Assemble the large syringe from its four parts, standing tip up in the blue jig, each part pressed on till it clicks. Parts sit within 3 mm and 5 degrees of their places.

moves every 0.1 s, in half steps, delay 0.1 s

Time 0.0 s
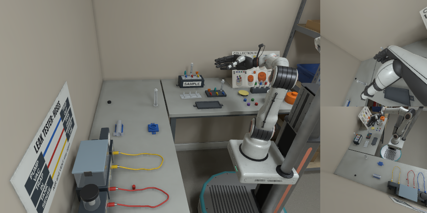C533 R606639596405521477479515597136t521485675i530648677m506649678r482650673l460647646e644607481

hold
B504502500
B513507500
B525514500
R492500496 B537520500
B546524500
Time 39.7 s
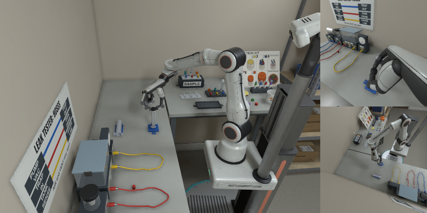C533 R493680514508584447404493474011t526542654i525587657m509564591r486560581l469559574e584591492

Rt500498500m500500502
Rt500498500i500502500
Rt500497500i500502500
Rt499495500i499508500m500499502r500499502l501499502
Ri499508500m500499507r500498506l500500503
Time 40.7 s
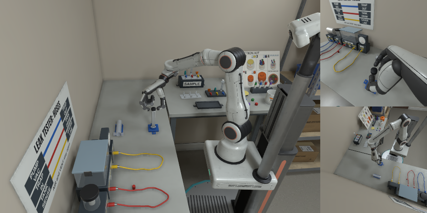C533 R493680514508584447404493474022t524536655i524597657m509562604r486557592l469556582e584591492

R511472503
R520468504l501499502
R525476505
R525494507
R516512505
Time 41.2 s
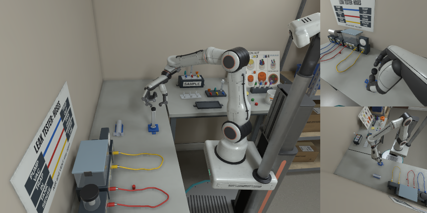C533 R498675515508584447404493475021t524537655i524597657m509562605r486557594l470555584e588590489

R507522502
R502532499
R502538499
R506542498i498501503
R506542500
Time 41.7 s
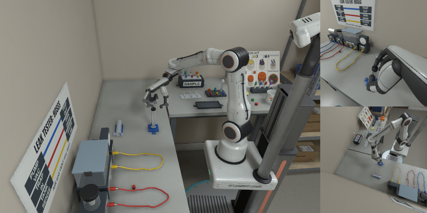C533 R498679515506585447404491474020t524537655i526594651m509562605r486557594l470555585e587590491

R509536501i496503507
R509528501i496504509
R509506501i495505510
R509482501i495505510
R506464500i495505508
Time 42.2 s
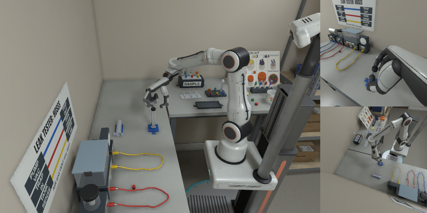C533 R499677516507585447404491474021t524537655i523597658m509562605r486557594l470555585e588590490

R501452497i497503504
R499460498i500498497
R499480498i501496495
Ri501497495
hold
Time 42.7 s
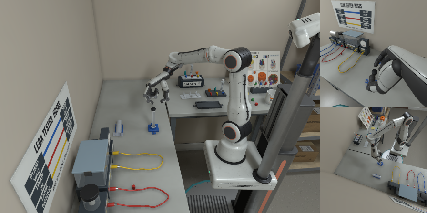C533 R499669515508584447404493474021t524537655i524597658m509562605r486557594l470555585e589590488

R502500499
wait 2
Rt501496505i500506508m499500506
Rt500483517i501522519m498502529
Rt501466522i506539521m498531559
Rt501458514i506540510m500577561
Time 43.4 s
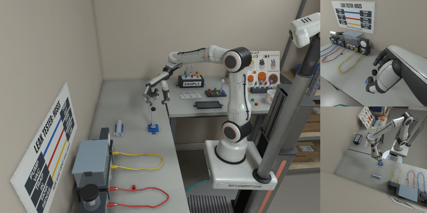C533 R499669515508584447404493474041t524525668i524613673m507561627r486557594l470555585e589590488

Rt498467503i508522502m502573538
Rt497482498i505510498m502552510
Ri503505499m501521500
Ri501504499
Rm500504500
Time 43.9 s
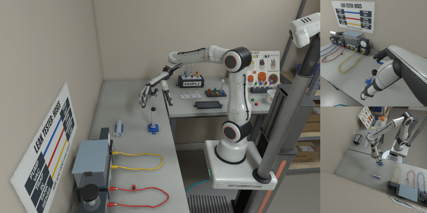C533 R499669515508584447404493474136t522485675i533649677m509648678r486557594l470555585e589590488

R500498500t500502501i500495501m500497500
R490494501500502500500t500508501i500489501m500490500
R476488503t500512501i500487501m500488500
R456478505499502498500t500513501i501489500m500488500
R433472508497504497500i500489500m500488500
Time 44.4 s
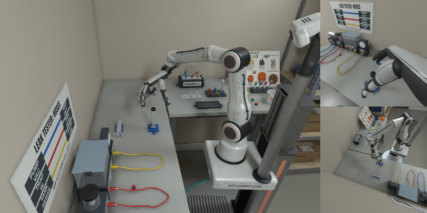C533 R493667516508584446403494476118t522495676i533634678m509636678r486557594l470555585e586590490

R413472508496508495500i500490500m500488500
R402482508496510495500i500489500m500488500
R396498503497510497500t499502498i500489500m500488500
R396516497496508499500t500508499i500489500m500488500
R403536492496508499500t500510500i500490500m500495500
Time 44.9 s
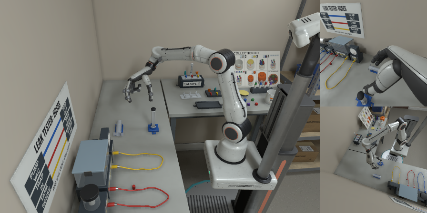C533 R467664517509582443402499482091t521504677i533616678m509616678r486557594l470555585e571597499

R409554491496508499500t500511500i500495500m500495500
R419570490496508501500t500511500i500497500m500496500
R429580487498508501500t500511500
R443582486498506501500t500503500i500497500m500497500
R457578488499506503500t501515498i499491498m500491498r500501497l500501497
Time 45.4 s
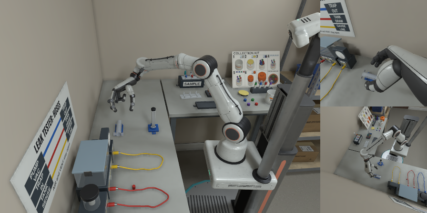C533 R447681514509579440401501486069t522520677i533610678m509610678r486557594l470555585e558606504

R470564492t500503500i500500499m500501500r499500500l501500500
R484546495501504502500i500503500m500503500r500500501l500500501
R495526497m500505501
R499510498
R502502499
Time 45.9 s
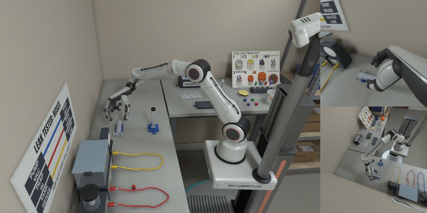C533 R441694513507579439401500489066t522523677i533609678m509610678r486557594l470556585e551613507

hold
hold
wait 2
R504506499t500505500i500498500m500497500
R505516496500498500500t500507500i500496500m500495500
R505532496i500496500m500495500
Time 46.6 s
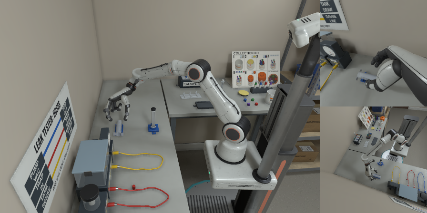C533 R441696513507579439401500489062t522525677i533608678m509609678r486557594l470556585e551613507

R505544496t500505500i500496500m500495500
R506546498t500504500i500496500m500495500
R504538499t500504500i500496500m500495500
R502524499t500504500i500496500m500495500
R502514499t499505500i500496500m500495500
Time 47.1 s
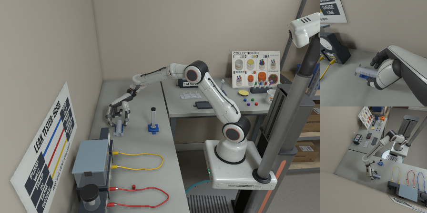C533 R442706512507579439401500488047t522533677i533602678m509600678r486557594l470556585e548616508

Rt499505500i501496500m500495500
Rt500505500i501496500m500495500
Rt500505500i500496500m501500500
Rt500505499i500496500m500501499
Rt500505500i500496500m500502500
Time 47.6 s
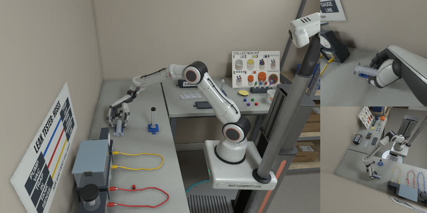C533 R442708512507579439401500488033t521541677i534595678m509595678r486557594l470556585e548616509

Rt500504500i500496500
Rt500503500i500495500
Rt501513496i499493498m500493498r500500498l501500498
Rt503529489i498486495m499485494r500500496l501500496
Rt505541482i496479492m499480492r500500496
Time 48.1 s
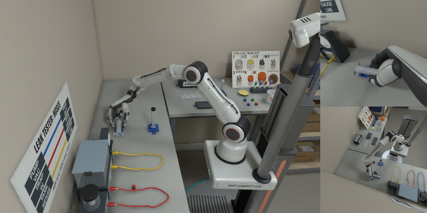C533 R442708512507579439401500488026t521546676i534592678m509594677r486557593l470556584e548616509

Rt505539483m499483493r500500496l501501496
Rt505539483i497478493m499482493r500500496l501501496
Rr500500496
Rr499501496l500501497
R501496497t504536485i496479493m500484494r499501496l500501497
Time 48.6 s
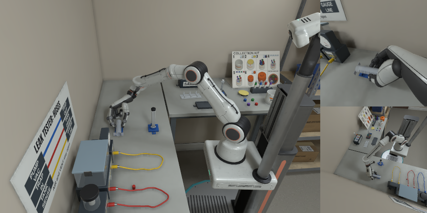C533 R442708512507579439401500488024t521547676i534592678m508593677r487557586l470557577e548616509

R501486497t503529489i497482495m500487495r499501496l500501497
R502474499t503526490i497484495m500488495r500501496l500501497
R506460500503496503500m500488496
R512450498507492508500r500502498l500501498
R518446498510488513500
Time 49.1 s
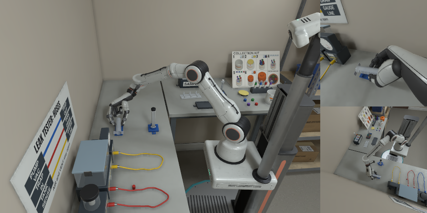C533 R442702512507580440401498486024t521547675i534592678m509593677r486558581l469559573e551613507

R525446499514484517500
R529450499517480520500r499502499
R533452498520478523500
R535454497520478523500t504531488i497482494m500486494
R535454497520478523500t504530489m500486495
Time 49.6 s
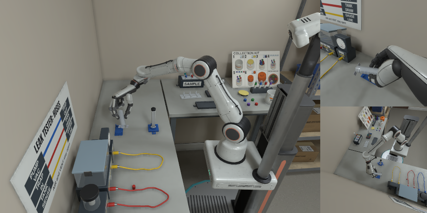C533 R449689513499589454407483469024t521547675i534592678m509593677r485561579l469559572e560604502

R533456498520478523500t504531488
R535456497520478523500t505535486i497480493m499484494
R535456497520478523500t506539484i497478493m499482493
R535456497519478521500
R537458497519478521500
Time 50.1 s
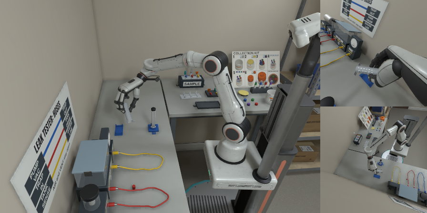C533 R457677514485595471421471447024t521547675i533592678m509593677r485561579l469559572e571596496

R537458497520478523500i497478492
R537458497520478523500
R535460499520478523500
R535460499520480523500
R535460497522480523500
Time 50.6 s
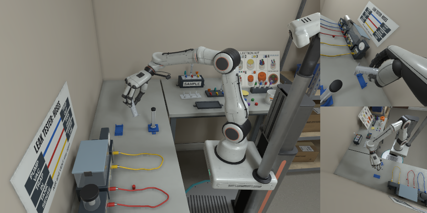C533 R466666514467593485441467426024t521547676i533591678m509592677r485561579l469559572e582591489

R537460497522480523500
R537462497522480523500
R537464497522480523500
R537466499521480521500
R540470500521480521500
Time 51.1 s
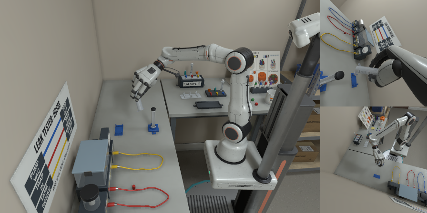C533 R474656514448585496463473411024t521547676i533591678m509592677r485561579l469559572e593588481

R542476500521480521500
R546482500521480521500
R551488501522480523500
R554496500521480521500
R554502498521480519500
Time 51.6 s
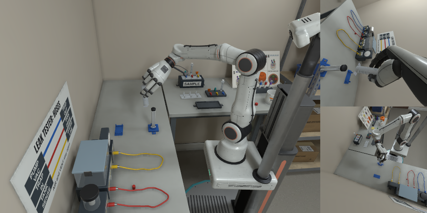C533 R486650515430572502485487402024t521547676i533591678m509592677r485561579l469559572e602587472

R546510498519482515500
R535516499514486510500
R521520500508492506500
R511518501
R504512501502500499500t506536485i497479493m499484494
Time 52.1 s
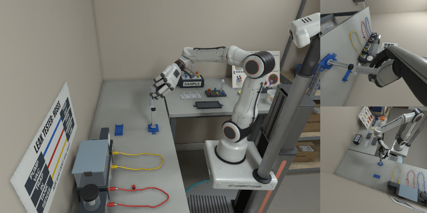C533 R495653515421562502498500400024t521547676i533591678m509592677r485561579l469559572e605587468

R502506499t505530489i498483494m499487495r500501499
R500502500t504527491i498484495m499489496
Rm500489496
hold
hold
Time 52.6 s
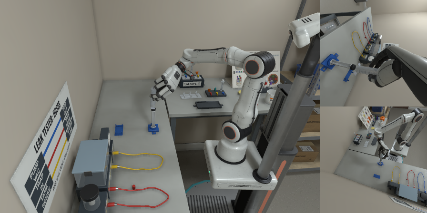C533 R495654515422562502497500400024t521546676i534591678m508592677r486561579l469559572e605587468

hold
R500500500499500498500
R501502502497500497500
R501504504494500495500
R501506504494500495500
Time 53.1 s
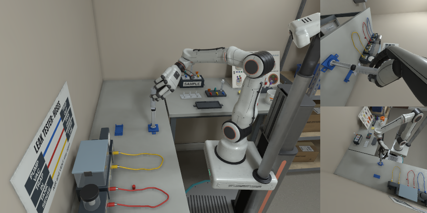C533 R495655515423564501497498400024t521546676i534591678m509592677r486561579l469559572e604587469

R499510503494500495500
R499514503
R501522502
R502534499
R502550499
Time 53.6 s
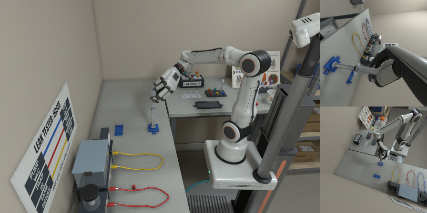C533 R495660516424565499497496400024t521546676i534591678m509592677r486561579l469559572e602587472

R500564500499500498500
R500568500t505530489i497483495m499488496
R502572499t505534487i497481494m499486495
R502568499t506538485i497479493m499484494
R500564500t506540483i497478492m500483493
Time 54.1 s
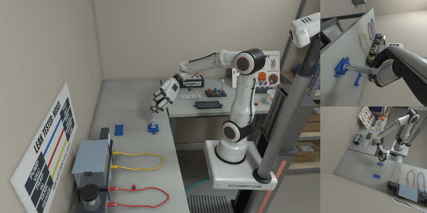C533 R495679516425566499497495400024t521547676i534591678m508592677r486561579l469559572e598587478

R500554500
R502546499
R502540499
R502540499t505536485i497482494m499484493
R499546498t507539483i497480493m499482492
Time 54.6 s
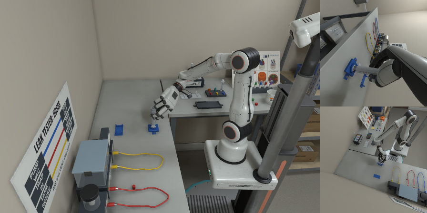C533 R495688516424565499497495400023t516548675i534591677m508593677r486561579l469559572e595588482

R497548499501498496500
R497540497
R496500501500500500500
hold
hold
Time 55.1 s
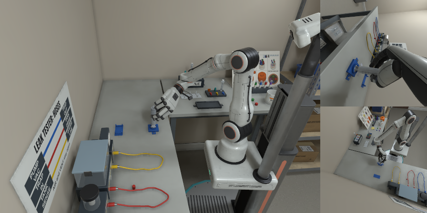C533 R495689516423564499496494400023t514549674i535592677m508594677r486561579l469559572e594588483

hold
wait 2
R497504499
R499502498
R499500498
R499498498t510537485
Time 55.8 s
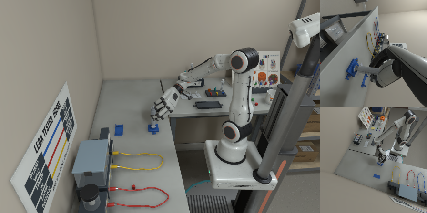C533 R496689516423564499496495400023t514549674i535592677m508594677r486561579l469559572e595588482

hold
R499496498
R500492500
hold
hold
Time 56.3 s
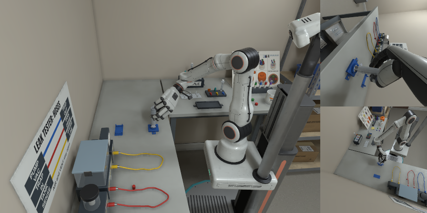C533 R495689516424565499497495400023t515549674i535592677m508594677r486561579l469559572e595588482

hold
Rt504518494i498489497m500490496
Rt499500500i500499500m500499500
Rt500499500i500501500m500501500
Rt500499500i500501500m500501500
Rt500499499i499502499m500502499
Rt499498500i499502500m500502500
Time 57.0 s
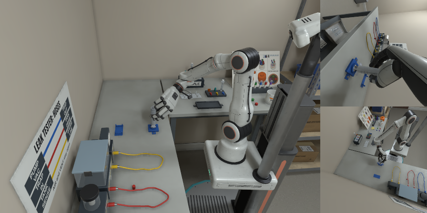C533 R495688516423564499497495400028t516546675i536594678m508596678r486561579l469559572e595588482

Rt502487501i499509500m500509500r500498505l501498505
Rt504481501i499514500m500513500l500498504
Rt504479501i499517500m500516500r500497509l501497508
Rt503481501i499517500m501517500r500499506l501499504
Rt502482501i500516500m501517500r500500505
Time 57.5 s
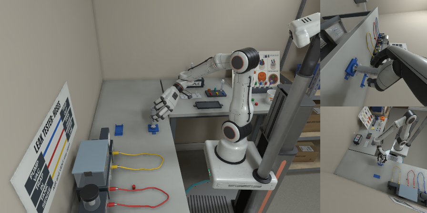C533 R495688516423564499497495400067t519525676i534612678m508613678r486558587l469556579e595588482

Rt501483500i500516500m500518500r500500503l500500502
R510494499t501482500i500513500m500517500r500500503
R525488499t501486500i500517500m500517500r500500503l500500502
R546482498t501484500i500517500m500516500r500499502l501500502
R563476499t500487499i500513499r500499502l501500502
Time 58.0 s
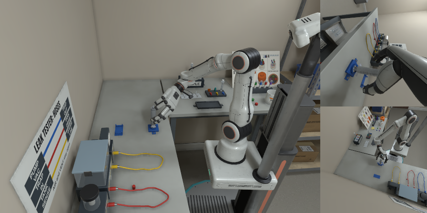C533 R499686516423564499497495400122t521497677i534640678m509642678r486558592l469556582e598587479

R563474501t500490498l501500502
R549480502
R529490499
R510496499
hold
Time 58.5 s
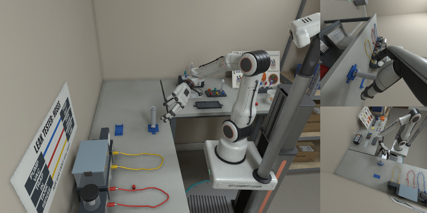C533 R512682516423564499497495400136t521485675i534649677m509649678r486557594l470556584e602587472

hold
R500500500
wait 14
Ri497500500m499487500
Ri493500499m498451489
Ri491500499m499423457
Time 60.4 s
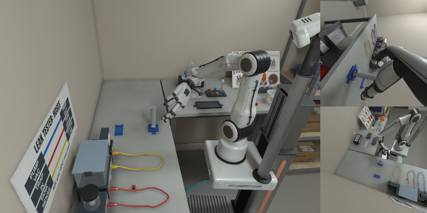C533 R512682516423564499497495400136t521485675i533649677m509646678r486557594l470556584e602587472

Ri491501499m501434436
Rm503467449
hold
Rm500498490
Rm500500493
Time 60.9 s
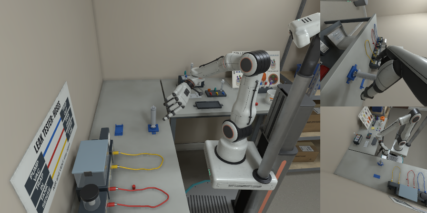C533 R512682516423564499497495400100t522484675i522649676m509562612r486557594l470556584e602587472

hold
Rt500507502i500498501
R500500492499498498500t500513502i500493502
R500502479499494498500t500516501i500489502
R499504456501490496500t500512500i500488501
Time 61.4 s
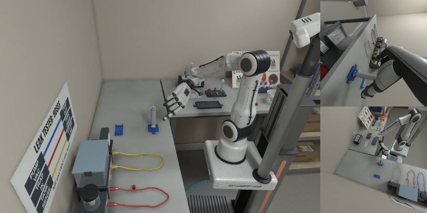C533 R512682515424565498498495400087t522495677i522643678m509562606r486557594l470556584e603587472

R498506434500486494500t500509500i500488500
R497508415500482492500t500511500i500490500
R495510405499478490500t500513500i500489500
R490510400499474490500t500511500i500489500
R478510402500474492500t500510500i500490500
